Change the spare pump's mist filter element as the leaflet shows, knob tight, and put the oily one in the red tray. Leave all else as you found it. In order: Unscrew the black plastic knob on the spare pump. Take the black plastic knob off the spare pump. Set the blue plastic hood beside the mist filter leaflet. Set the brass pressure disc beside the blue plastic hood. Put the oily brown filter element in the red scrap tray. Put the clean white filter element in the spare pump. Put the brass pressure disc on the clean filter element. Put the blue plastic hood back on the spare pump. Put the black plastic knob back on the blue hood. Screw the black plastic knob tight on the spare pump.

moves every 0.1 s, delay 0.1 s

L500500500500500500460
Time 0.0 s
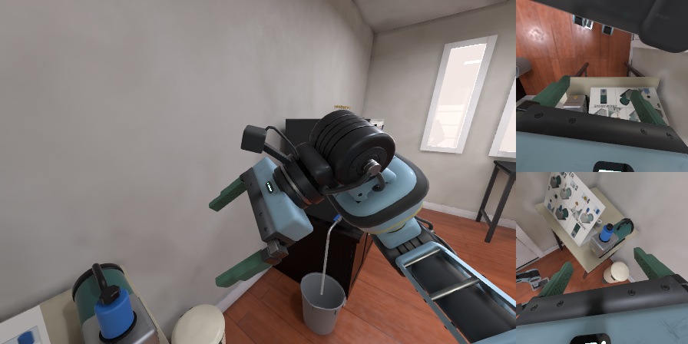C516 R486544313424564508474459587110e576563335 L454553247503600499419502441110e387528221 E467516

L499503505500499500460e499499498
L496509512500497500460e498498495
L493515521500494500473e497496492
L491519529501492499500e498499495
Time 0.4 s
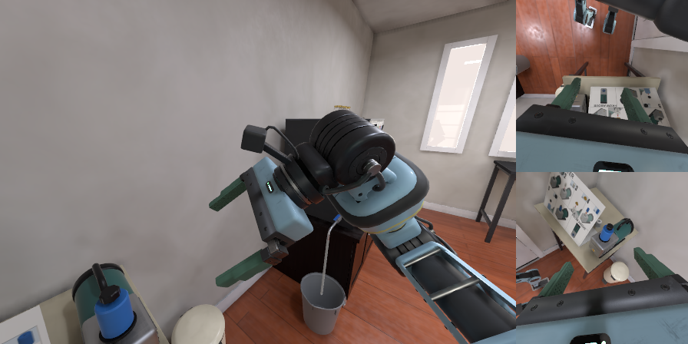C516 R486544313424564508474459587110e576563335 L453555251503600499421502439067e386528220 E467516

L490521536501492499500e498507503
L489522541501491498500e500513510
L489521544501490498500e501514512
L488519545502489498500e503513513
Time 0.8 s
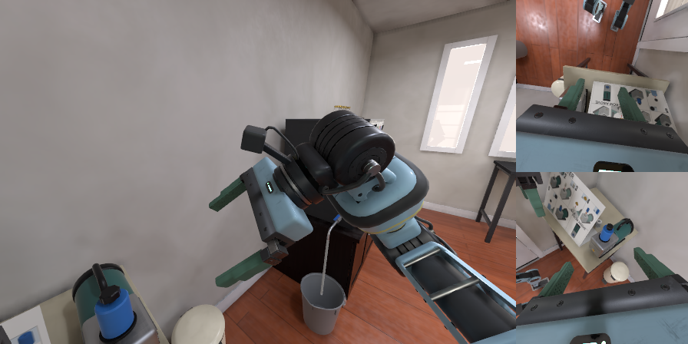C516 R486544313424564508474459587110e576563335 L448566270506600500432504427062e386532222 E467516

L488516546502489498500e505512515
L488513547503490498500e507509516
L486511548503490499500
L485508548502490500500
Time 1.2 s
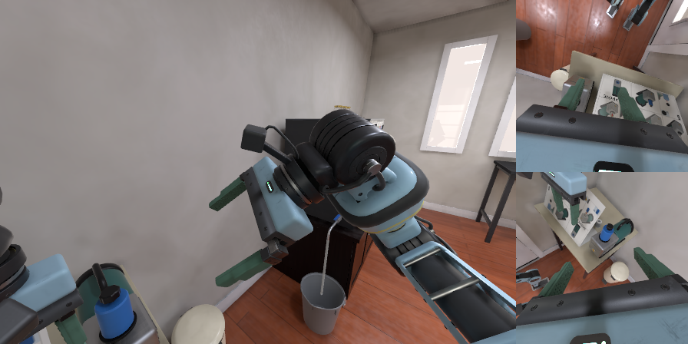C516 R486544313424564508474459587110e576563335 L442571287508600503443508419062e388535227 E467516

L484505548501491501500
L483503548501491503500
L482501548500491503500
L480500547499491503500
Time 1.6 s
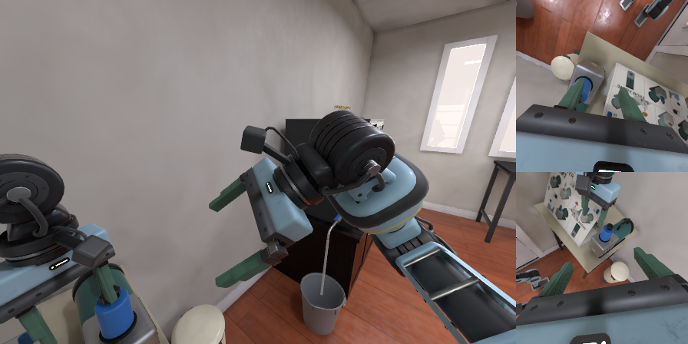C516 R486544313424564508474459587110e576563335 L434574310505600504456506410062e398537240 E467516

L481500543498491504500
L483501537498491504500
L488503527498492503500
L493505516499493501500
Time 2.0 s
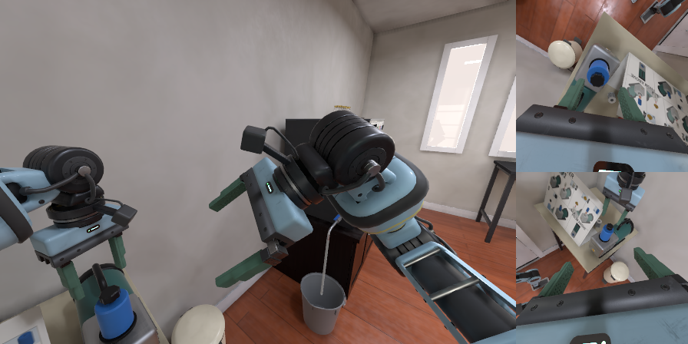C516 R486544313424564508474459587110e576563335 L427575325501600501467501406062e408536249 E467516

L497505507500503501500
L499503502500517501500
L501501501500526500500
L501500501500528500500
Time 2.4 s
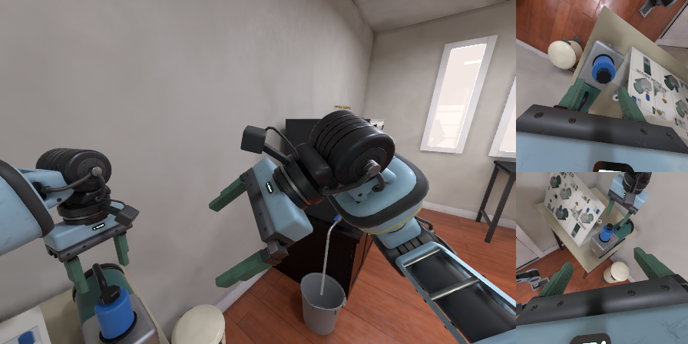C516 R486544313424564508474459587110e576563335 L425576327500600500455500411062e413537253 E467516

L500500500500520500500
L500500500500509500500
hold
hold
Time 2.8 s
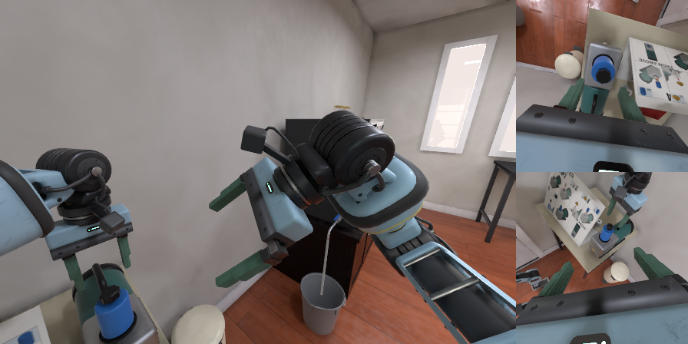C516 R486544313424564508474459587110e576563335 L426576328500600500434500424062e414537253 E467516

hold
E502503
E515521
E536551
E558581
E569598
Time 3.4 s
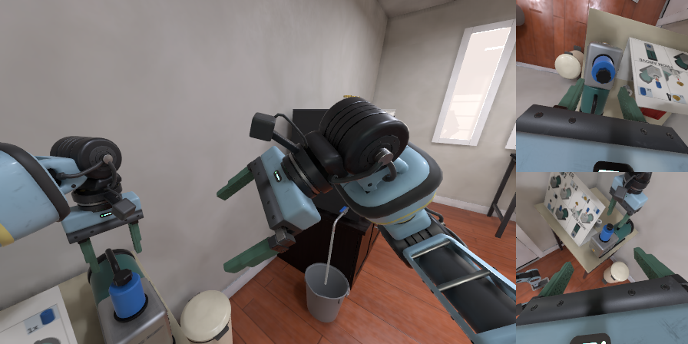C521 R490543314424564512479459589110e582561331 L431575332500600500430500428062e415535258 E470521

E566593
E548568
hold
hold
